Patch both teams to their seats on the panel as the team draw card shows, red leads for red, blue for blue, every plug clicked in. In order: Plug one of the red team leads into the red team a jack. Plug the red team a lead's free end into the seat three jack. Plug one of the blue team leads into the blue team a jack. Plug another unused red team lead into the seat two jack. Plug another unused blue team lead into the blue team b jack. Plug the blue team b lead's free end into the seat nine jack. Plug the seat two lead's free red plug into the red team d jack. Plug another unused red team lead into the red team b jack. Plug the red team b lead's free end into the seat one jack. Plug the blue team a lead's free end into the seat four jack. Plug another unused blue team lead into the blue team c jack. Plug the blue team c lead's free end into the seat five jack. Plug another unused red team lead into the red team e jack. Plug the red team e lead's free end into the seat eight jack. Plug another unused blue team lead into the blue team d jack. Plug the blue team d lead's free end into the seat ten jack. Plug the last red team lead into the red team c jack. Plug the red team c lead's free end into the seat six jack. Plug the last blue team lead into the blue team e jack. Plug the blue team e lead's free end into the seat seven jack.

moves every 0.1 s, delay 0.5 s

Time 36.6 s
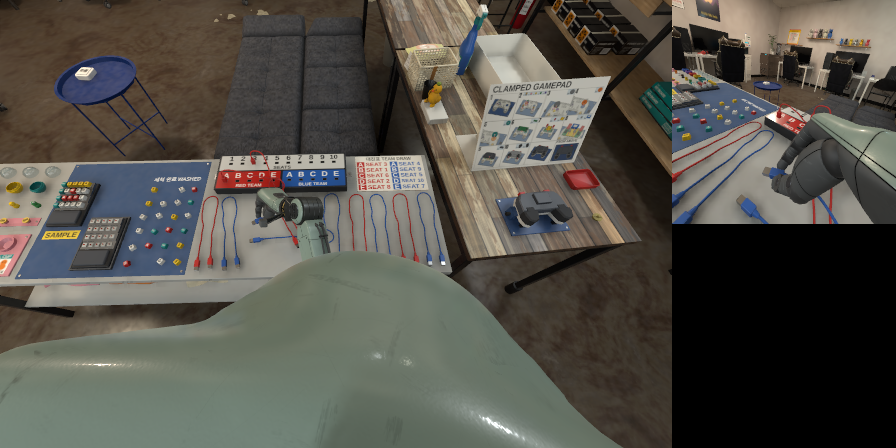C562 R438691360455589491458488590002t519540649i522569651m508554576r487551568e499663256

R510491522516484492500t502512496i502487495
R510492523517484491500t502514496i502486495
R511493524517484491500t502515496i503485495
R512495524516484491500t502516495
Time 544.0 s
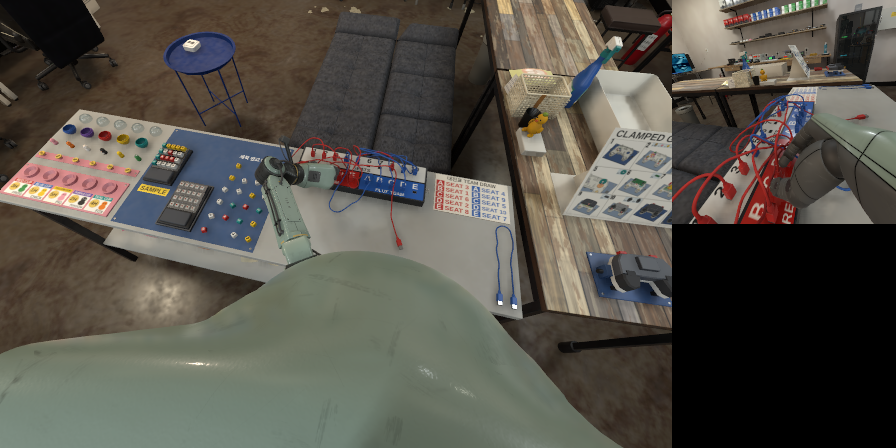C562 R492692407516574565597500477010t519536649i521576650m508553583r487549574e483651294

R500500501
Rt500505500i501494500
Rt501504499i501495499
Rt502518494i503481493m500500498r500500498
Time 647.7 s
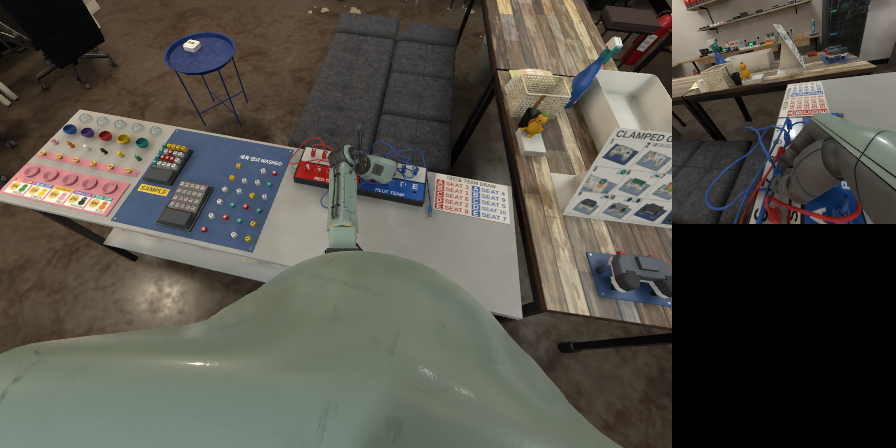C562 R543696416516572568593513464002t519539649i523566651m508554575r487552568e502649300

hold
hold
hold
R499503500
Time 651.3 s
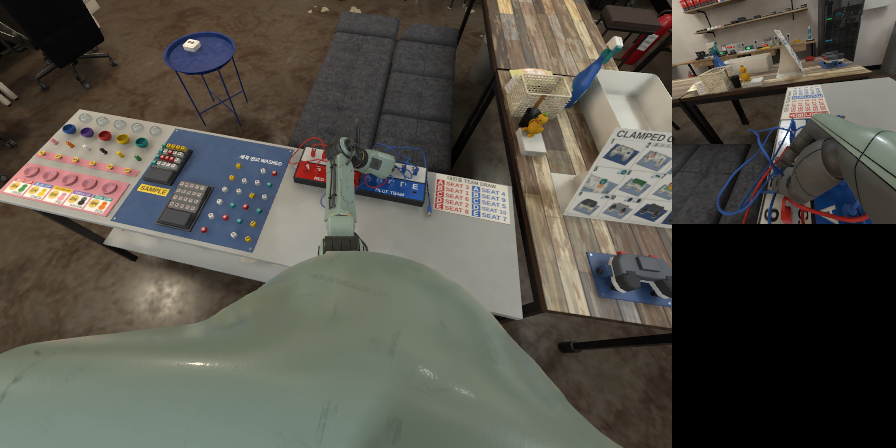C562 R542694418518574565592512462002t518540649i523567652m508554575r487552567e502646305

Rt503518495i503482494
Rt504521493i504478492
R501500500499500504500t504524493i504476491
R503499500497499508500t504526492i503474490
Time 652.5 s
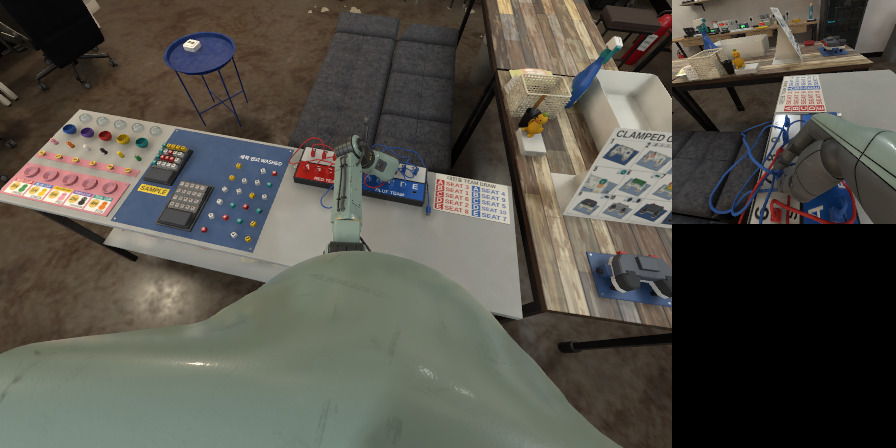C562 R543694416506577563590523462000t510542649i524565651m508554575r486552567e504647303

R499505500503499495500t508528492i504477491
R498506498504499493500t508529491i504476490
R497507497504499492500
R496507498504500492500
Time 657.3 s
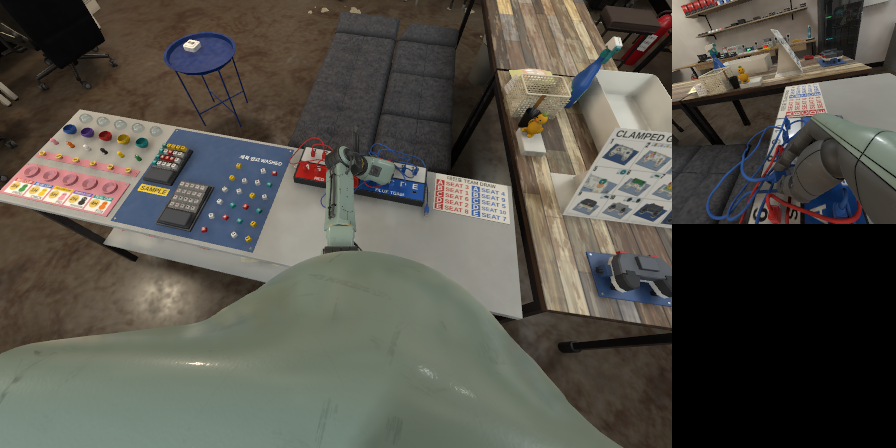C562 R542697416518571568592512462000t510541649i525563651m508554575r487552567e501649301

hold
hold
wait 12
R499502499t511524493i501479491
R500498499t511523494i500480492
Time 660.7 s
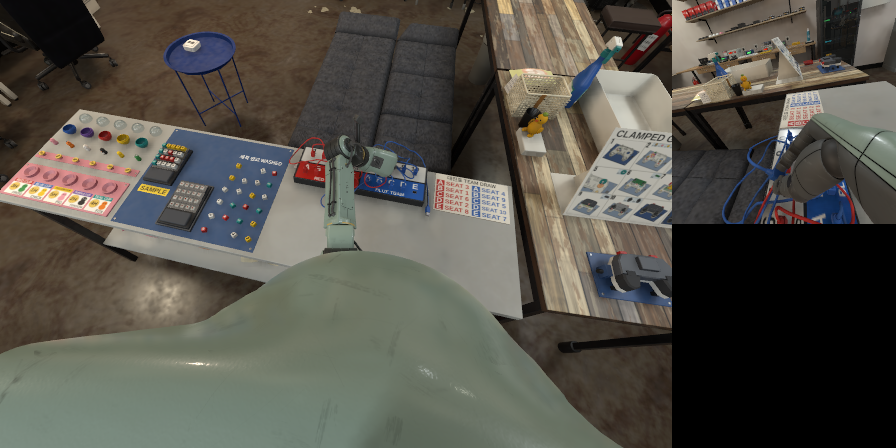C562 R542685415519571568592512462002t515538650i522565651m508553578r487551569e501649299

R513473484498499500500t503515496r500500501
R517477478496498500500
R520483472494498500500t503517496i502488497m500500499r499500500
R520489469493498501500t503517496i502486496m500501498r500500499
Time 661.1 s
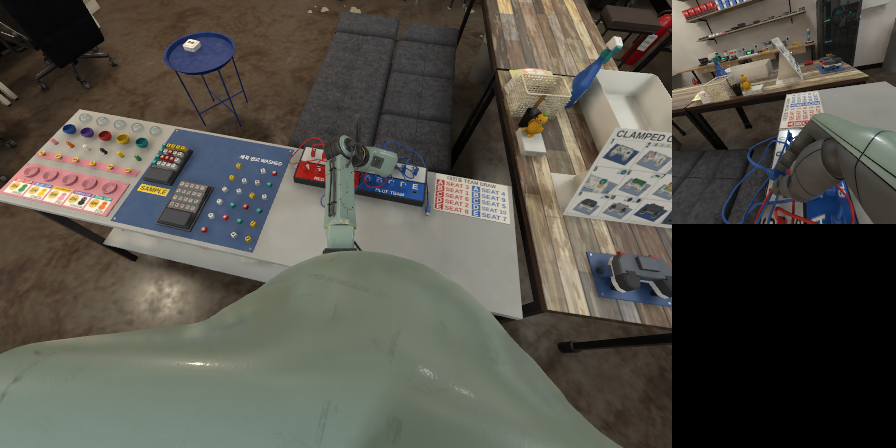C562 R543684415519571568592512462002t515538650i522565651m508553578r487551569e502650299

R521492468492497501500t504519495i503485495r500500498
R521495467491497500500t504519495i503482494r500501498
R520497467491497500500t504520494i503481493m500500499
R520497467491497501500
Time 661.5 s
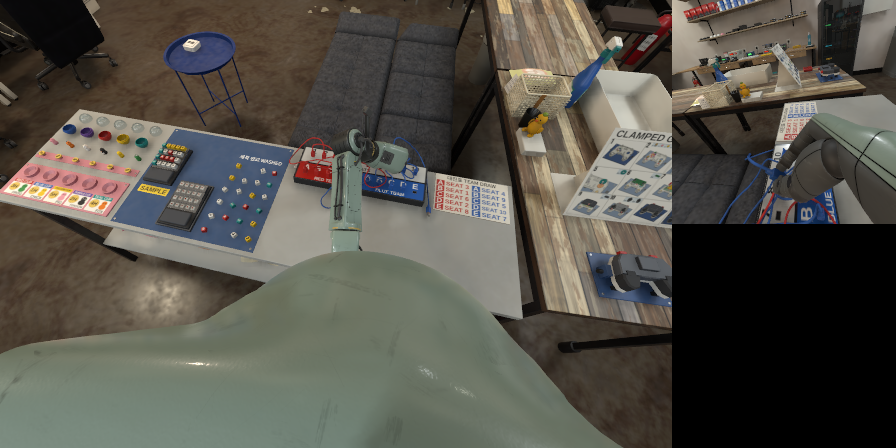C562 R550672406517574565592511463002t515538650i522565651m508553578r487551570e505653293

R520498467490497501500t505519494
R520499467489496500500t506519495
R520500467489496501500
R520501468489496501500
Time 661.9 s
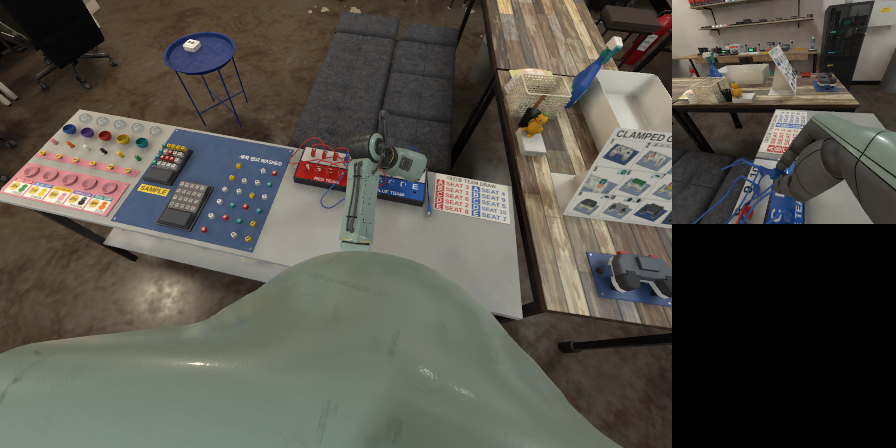C562 R557669393514581557594508466001t514540650i522566651m508554577r486551568e507655288

R520501468489496500500
R519503467489496501500
R517505466489497501500t507520495i503482494
R516507466489497500500
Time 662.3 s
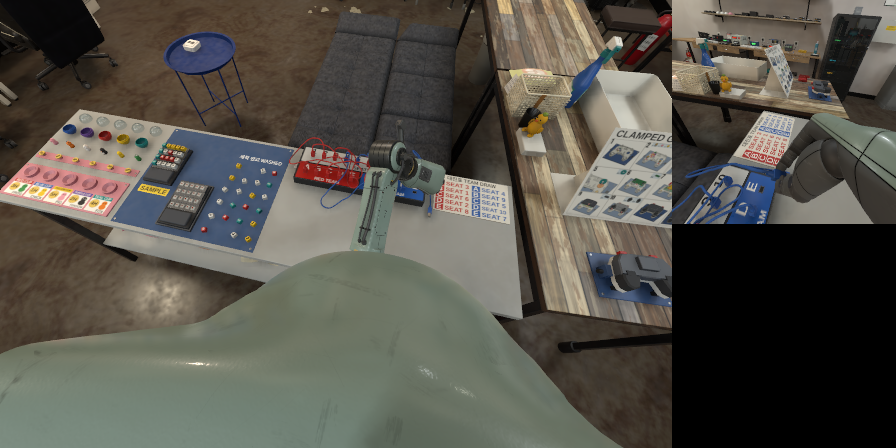C562 R566669377510589545596505471001t512540649i522566651m508554576r486552568e510657282

R515509467489496500500
R514512467489496501500
R512516468490496501500
R508521470490497500500
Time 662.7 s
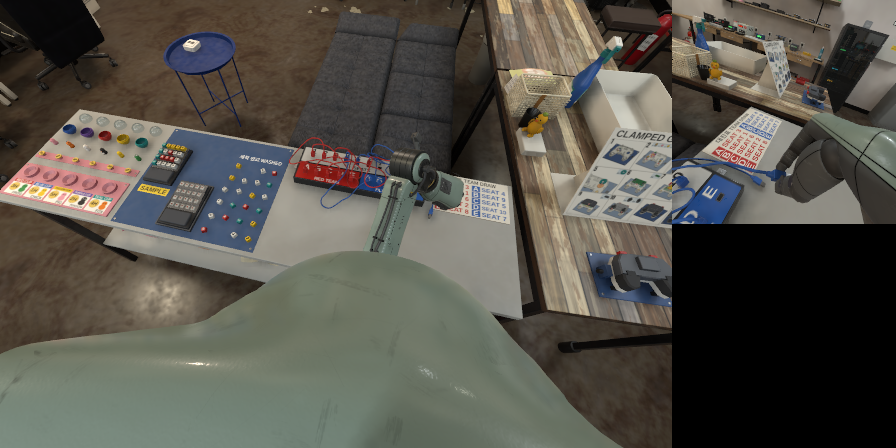C562 R575670362505595530597502477001t512539649i522565651m508554576r486552568e513658278

R504524472490497500500
R499529475491497501500t509521494i503484494
R496532479492497501500
R496533481492497500500t508519495i502486495
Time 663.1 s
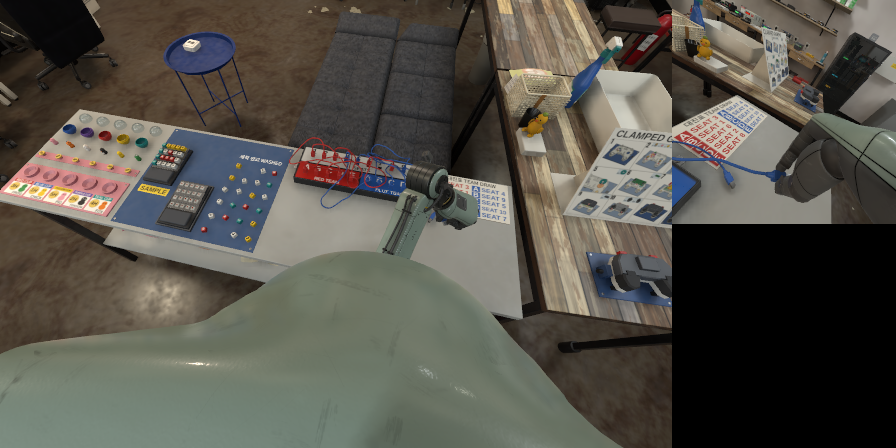C562 R582675344502599513599500483001t512539650i522564651m508554576r486552568e514660270

R496533481493497500500t508516497i501493498
R496531483495498500500t508516497i500495499m500500501r500499501
R496527487497499500500m500500502
R497522492i501492498r500499502
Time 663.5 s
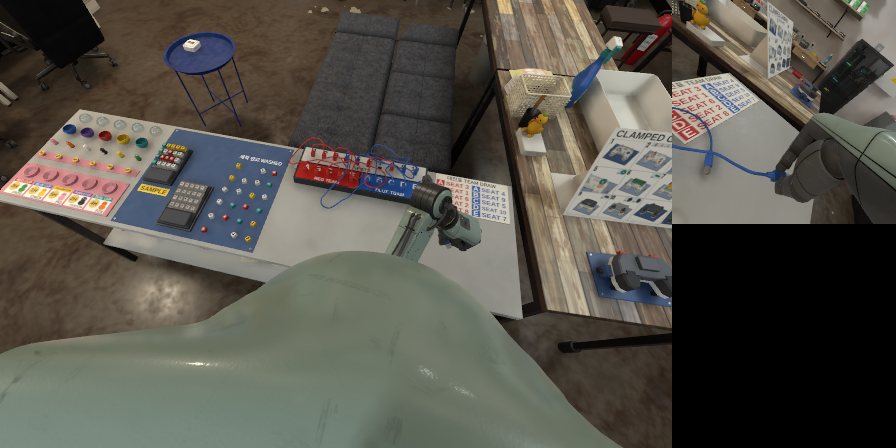C562 R583685332501600500599499488001t512539650i522564651m508554576r486552568e511662264

R499516495t504514496i502488496
R500508498t503515496i502485496
Rt503517495i502485495m500500499r500501499
Rt504520495
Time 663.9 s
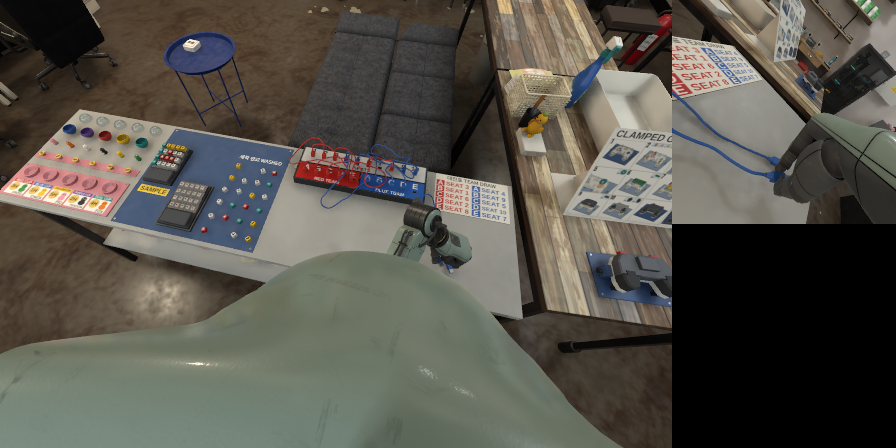C562 R581700324500599490600499492002t514538650i523564651m508554576r486552568e507663256

Rt505520495i503484495m500500498r500501498
Rt505521494i503482494
hold
hold
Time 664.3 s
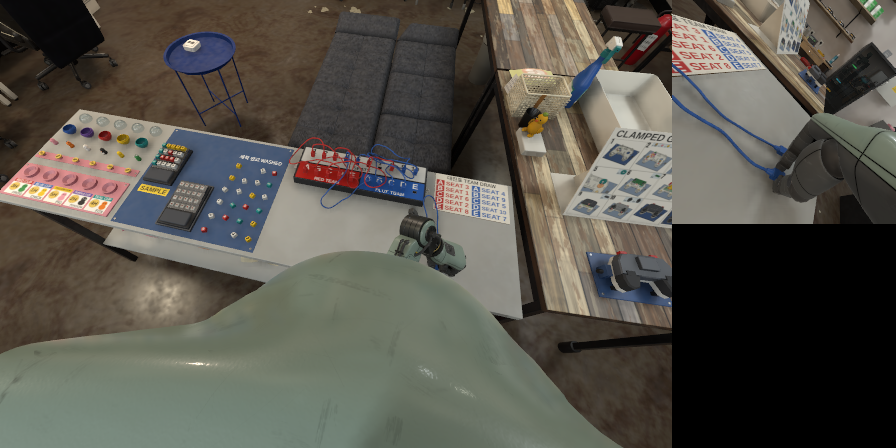C562 R580707321500599489600499493002t515538650i522565651m508554578r486551569e505664253

hold
Rt505515496i502487496
Rt502505499i501496499
Rt500499500i500501500
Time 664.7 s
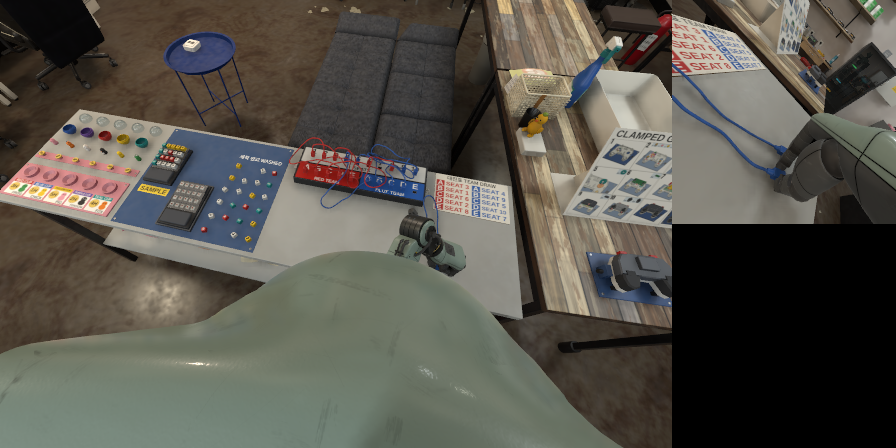C562 R580707321500599489600499492001t514540650i523566652m508554576r486552568e505664253

hold
Ri499502501
Rt501501500
Rt501499499i499505500
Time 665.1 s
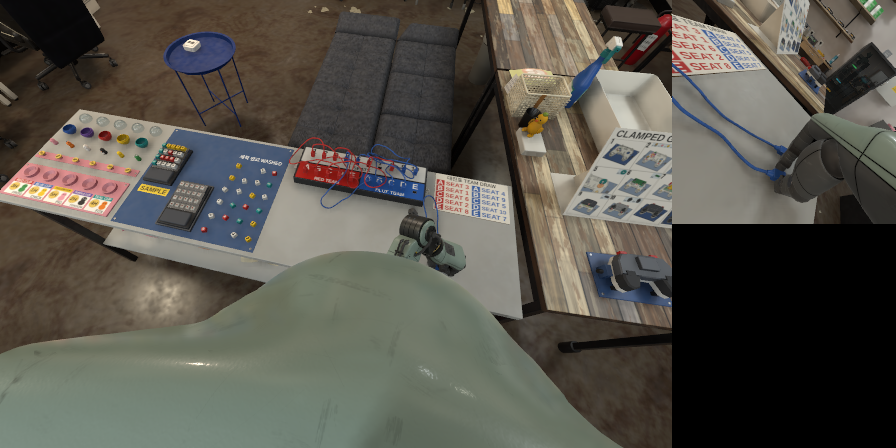C562 R580707321500599489600499492001t513539650i523565651m508554576r486552567e505664253

Rt503496499i499509499m500499504r500498503
R500501500t505494499i498513498m500499507r500497507
Ri498510499m500499505r501497508
Rt503499500i498504500m500497506r501498508
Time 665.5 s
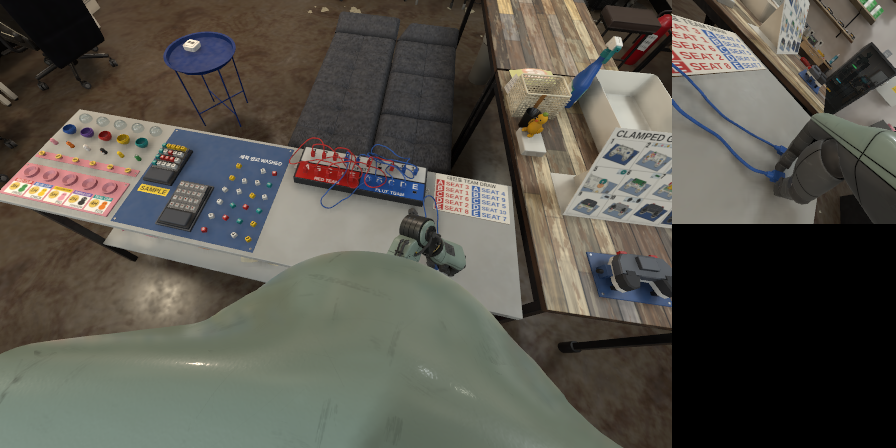C562 R580707321500599489600499492004t513536650i523565651m508554576r486552567e505664253

Rt502502500m500498505r500500505
Ri500498500r500500504
Rt501505499i500497499m499502505
Rt501508498i501493498m499502502r500500499
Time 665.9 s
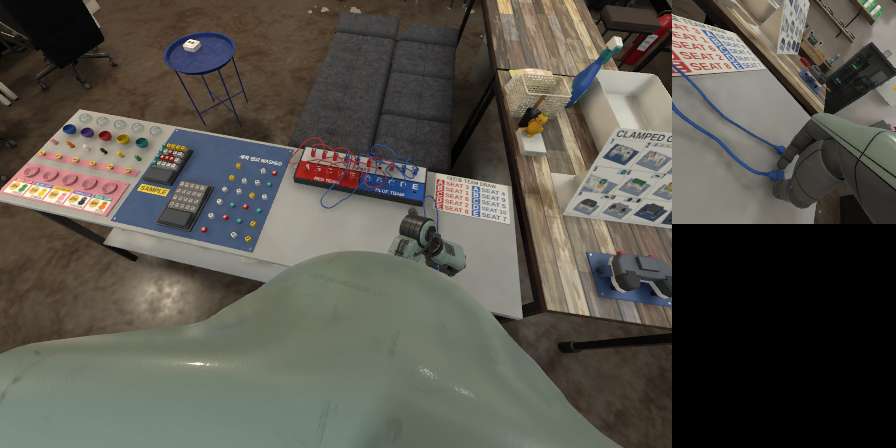C562 R580707321500599489600499492013t517533649i521576650m508553581r486549572e505664253

Rt500501500i500499500m500501502r500500501
R500499500i500501501m500501501
R500495500t500497501r500500501
R500489500
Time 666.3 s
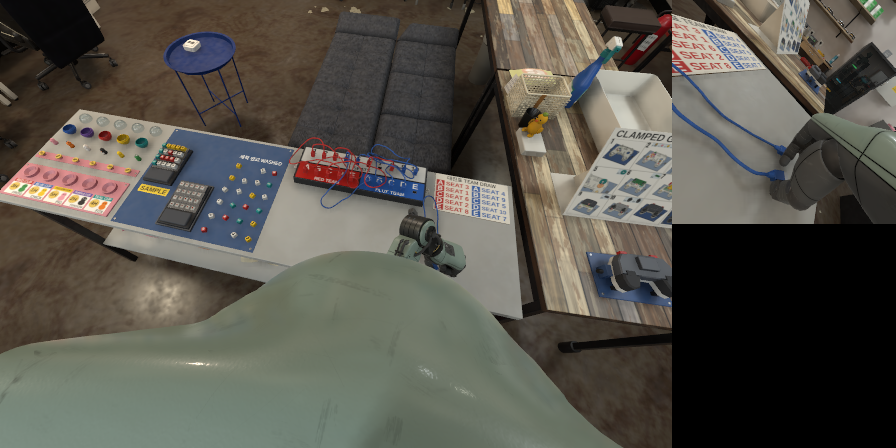C562 R580707321500599489600499492012t519533649i520579650m509550586r487549578e505664253

R500483500m500500501
R500480500
R500487500
R500495500
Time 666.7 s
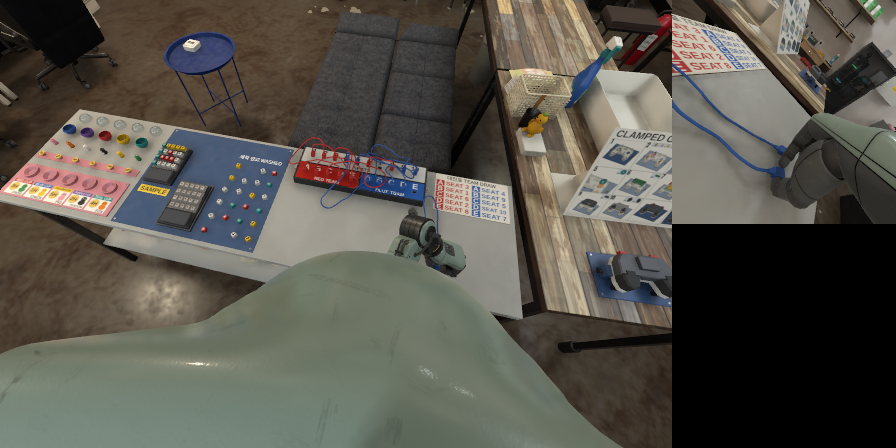C562 R580707321500599489600499492009t519536648i521576650m508552588r487548580e505664253

hold
hold
R501497498497495500500
R502494497494489499500
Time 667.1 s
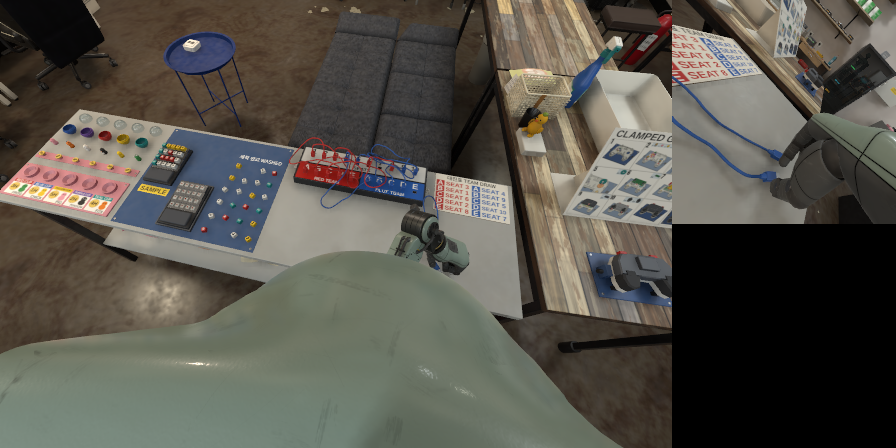C562 R580700321500599489600499492011t519535649i521577651m508552590r487549580e506664254

R501495498492484498500
R499498500490482498500
R499499501490481498500
R499499500490482499500
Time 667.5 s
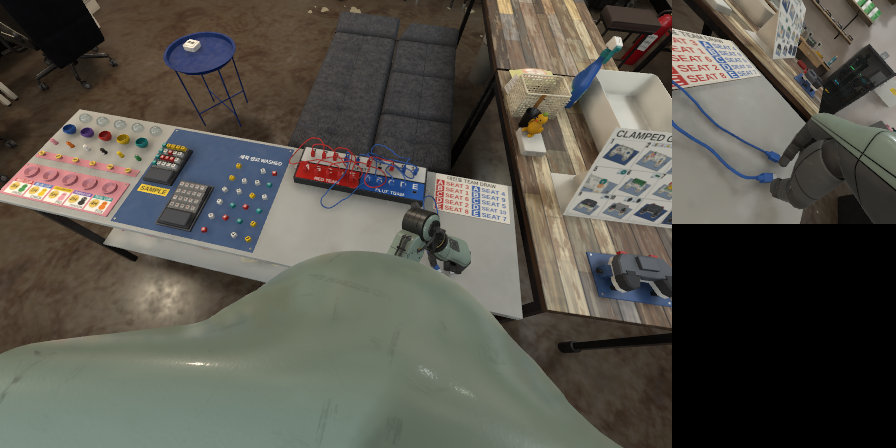C562 R580699321500599489600499492011t519535649i521577651m508552590r487549580e506663255

R500499500491485499500
R500499500493487499500
R500497498496491499500
R501495497498494499500
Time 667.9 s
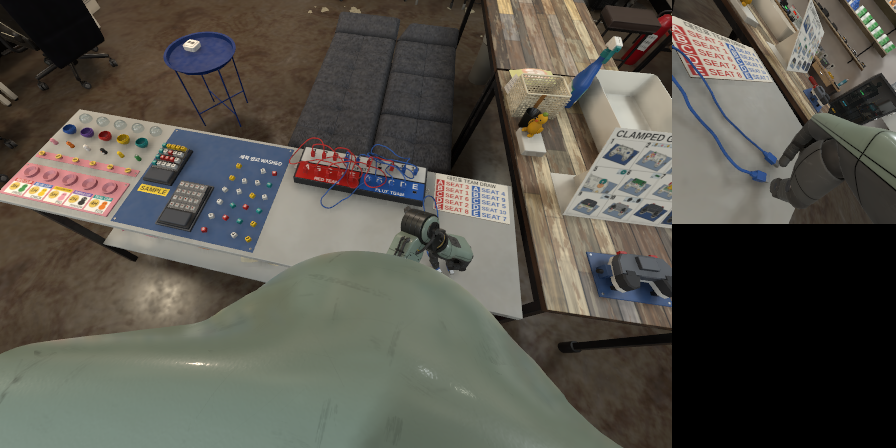C562 R581697320506597477599497515011t519535649i521577651m508552590r487549580e505664253

R501497498499497500500
hold
hold
hold
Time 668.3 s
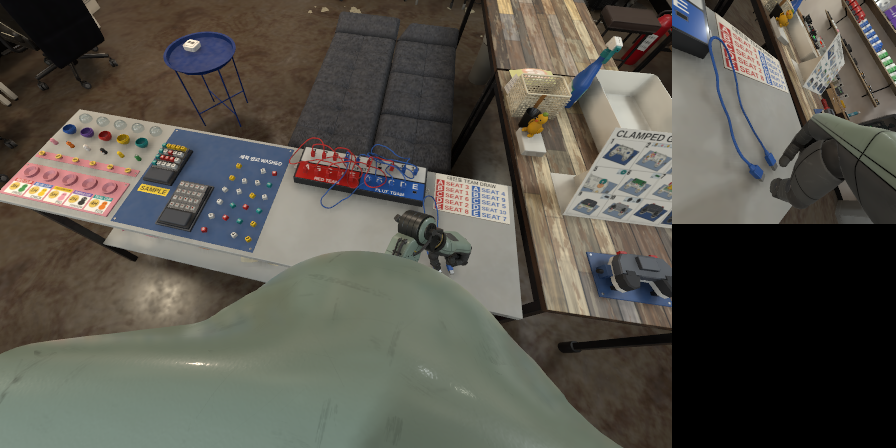C562 R581697319515593466592500539011t519535649i521577651m508552590r487549580e504664252

hold
R497507507491502495500
R495515514482504490500
R495518516480505488500
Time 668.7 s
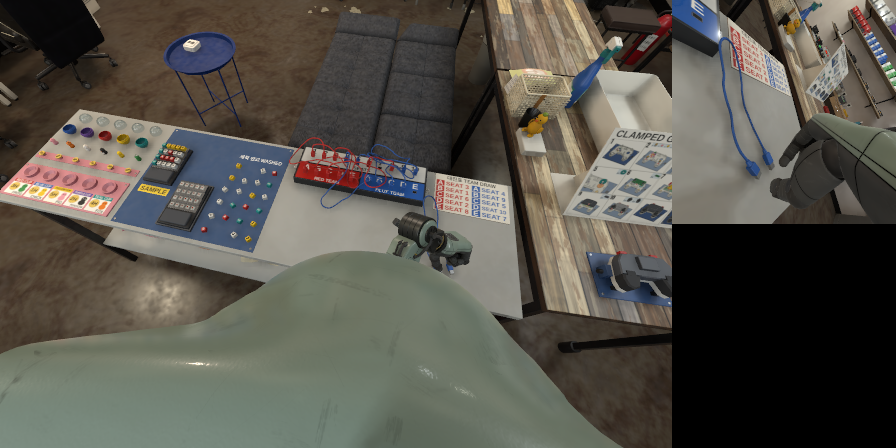C562 R581695319517592465590500544011t519535649i521577651m508552590r487549580e503664250

R496517513482505489500
R497515508485504491500
R498515504489502493500
R499515501494501497500
R500513500
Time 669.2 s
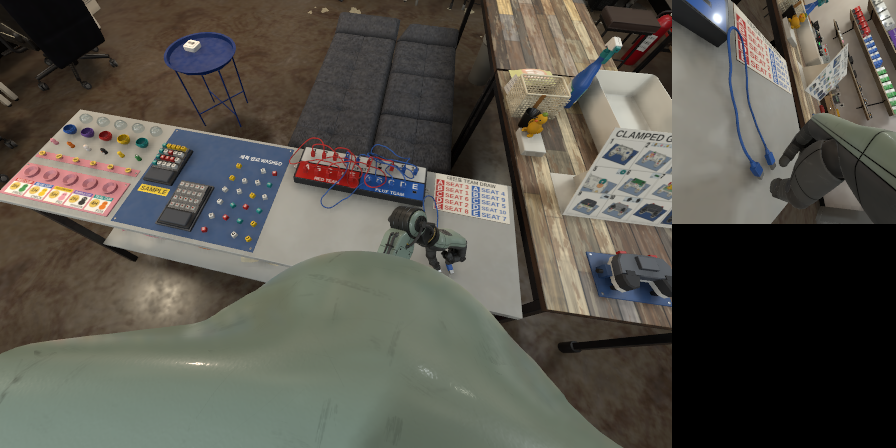C562 R581699322524583449591498540011t519535649i521577651m508552590r487549580e506663260

R500507500
R500502499
hold
hold
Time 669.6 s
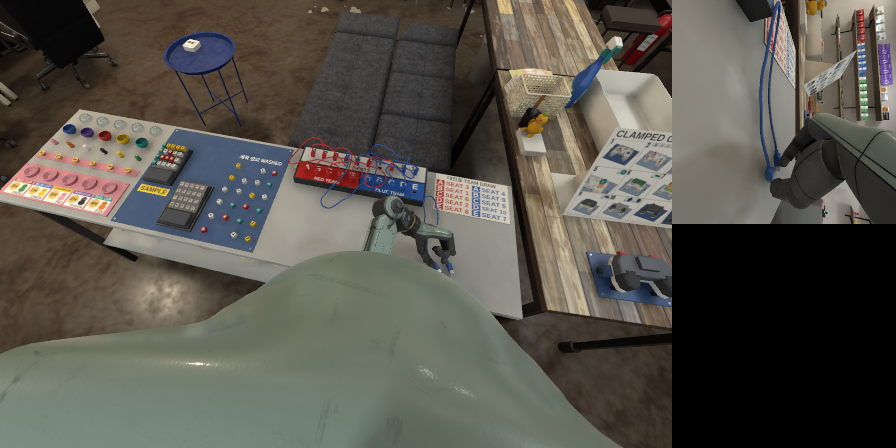C562 R580705324530568433593495536011t519535649i521577651m508552590r487549580e508662267

R499499499505496502500
R499497498510493505500
R499496497512492506500t502499500
R498496497512492506500t501499500
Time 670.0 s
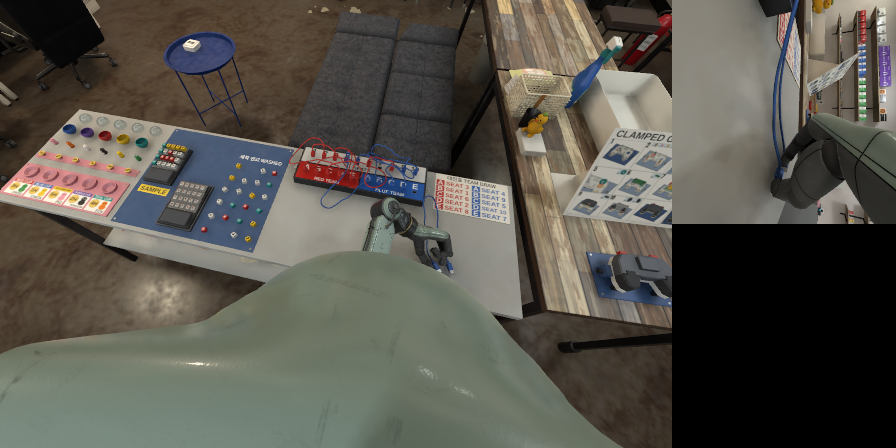C562 R580708324530566432593495536010t519535649i521577651m508552590r487549580e508661268

R498496498511492506500
R499496499511493505500
R500498499507496503500
Rt500501500
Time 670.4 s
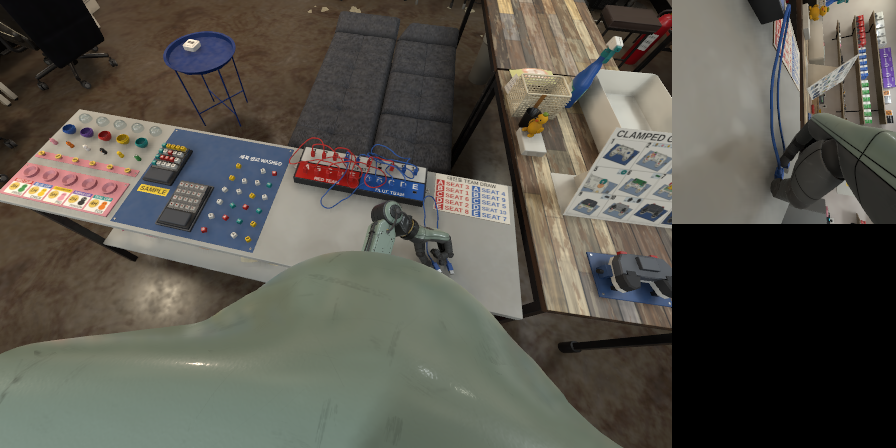C562 R579708324531572438591496541010t519535649i521577651m508552590r487549580e507662262

R500500500
hold
hold
Rt499503500i500495500
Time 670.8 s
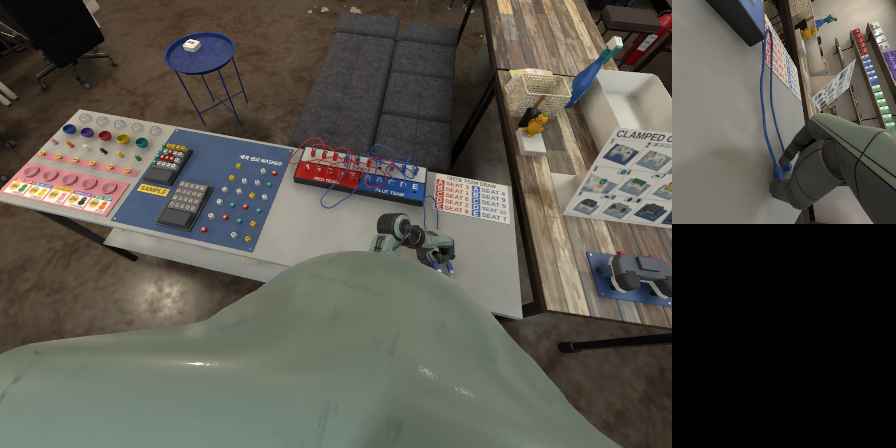C562 R579707324530585456586496551011t520534649i521577651m508552590r487549580e503664252

Rt499505500i500493500
Ri501493500
Rt500505500i501493500
Rt500502500
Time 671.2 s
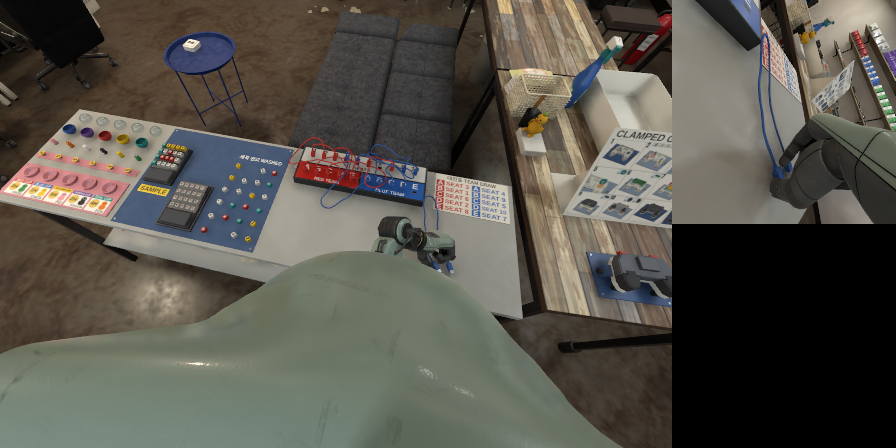C562 R579707324530586458586495551010t520535649i521577651m508552590r487549580e503664250

Rt501507498i501491497m500500499r500500499
Rt502515495i503485494m500499496r500500496
Rt503521492i504480491
Rm500500496r500500496
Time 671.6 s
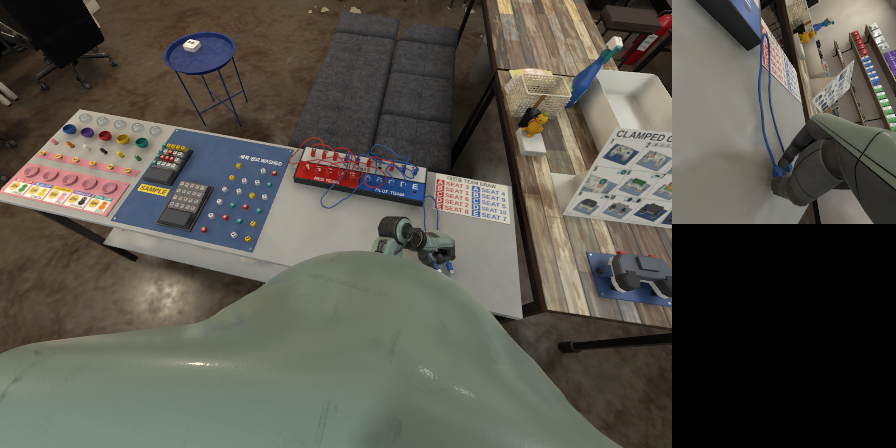C562 R579707324530586458586495551004t519539649i521571651m508552590r487549580e503664250

Rt503520493i503479492m500500496r500500497
Rm500500496r500500497
Rm500500496r500500497
Rm500500496r500501497
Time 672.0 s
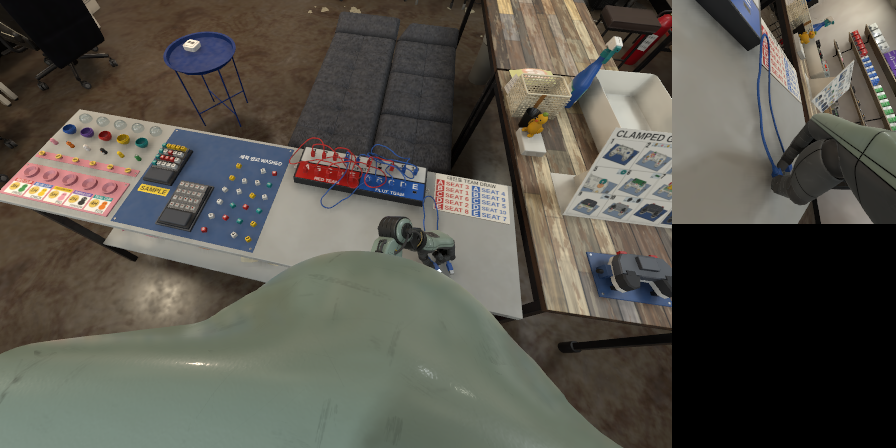C562 R579707324530586458586495551001t519540649i522568650m508552589r487549578e503664251

hold
Rm500500496r500501497
R500495500
R500487500
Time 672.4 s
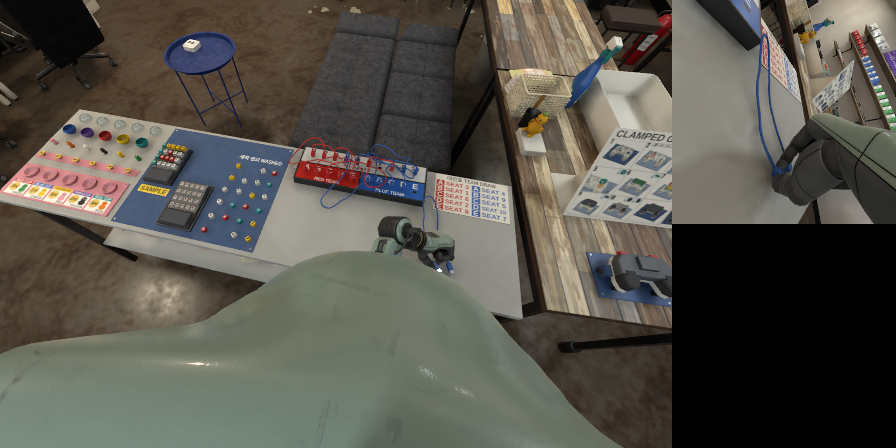C562 R579706324530586458586495551000t519541648i523568650m508552583r487549574e503664251

R500477501502502500500m500502498r500501498
R500468504506506502500
R500465512511510504500
R500467524514514505500
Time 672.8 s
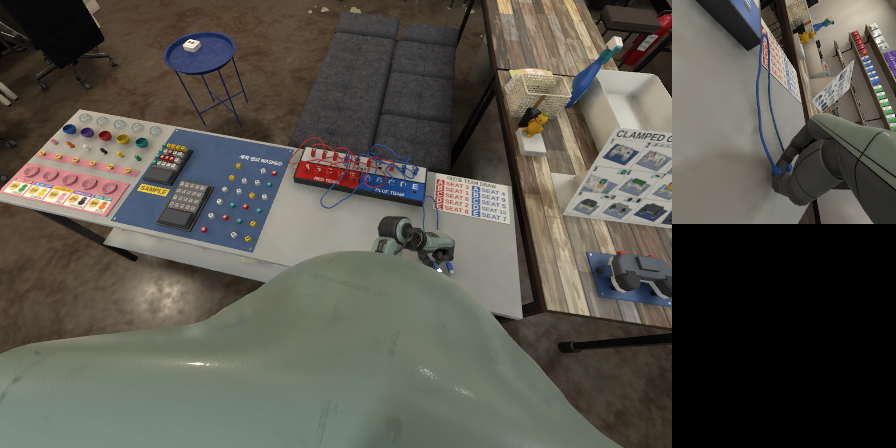C562 R579706324530586458586495551000t519541648i523568651m508552579r487550570e503664251

R500472531516516506500
R499478533517517506500
R499483533517517506500t505520494i502480492r500501500
R498487532517516506500
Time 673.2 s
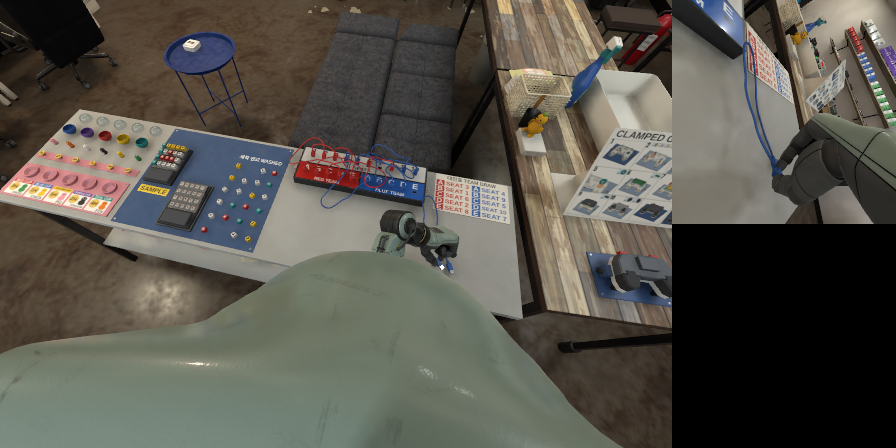C562 R579697325527588461588494548001t519541648i523568651m508554576r487551568e504664252

R498489532517517506500
R498491532517517506500
R498493533517516506500
R498495534518516506500
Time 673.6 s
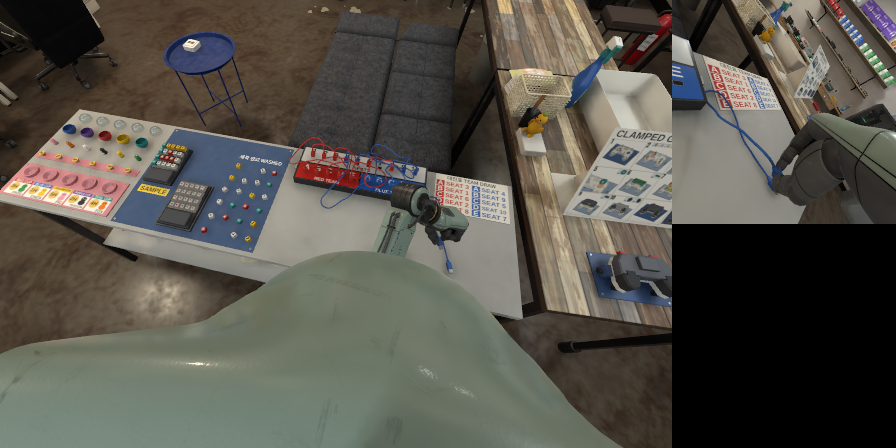C562 R578685337513597479597493524001t519541648i523568651m508554576r487551567e509662265

R498497535518516506500
R497500536517516506500
R496503535515514505500
R496505533513512504500
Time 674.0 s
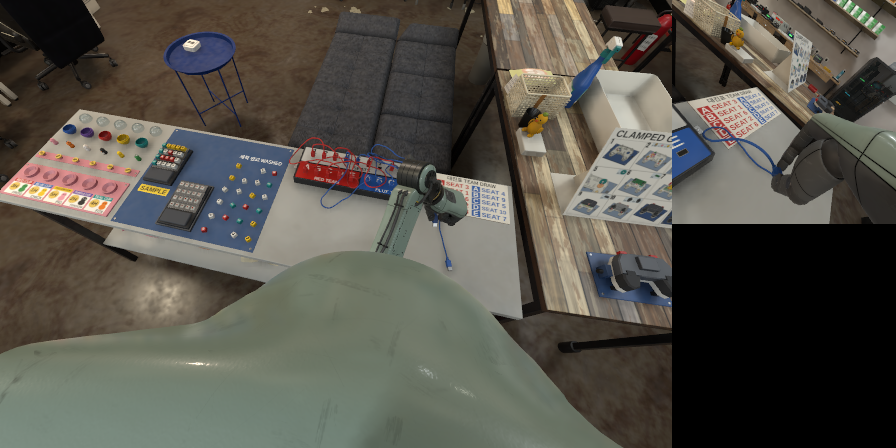C562 R576680355500600507600500494001t520541649i522568650m508554576r487552567e515658278

R498509526510509503500
R499513516506505502500
R499511508503503501500
hold
